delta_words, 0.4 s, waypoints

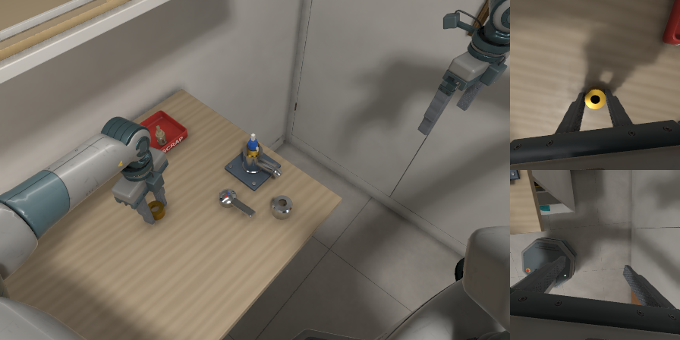R 442 568 573, 0 100 0, 82 0 57, 128. L -230 756 429, 0 100 0, 40 0 92, 43. Base. Camera 771, 1 81 59, 100 -2 0

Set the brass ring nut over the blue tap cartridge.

R right 0 L right 1 up 7 away 1 ccw 1 close 12 B500500500
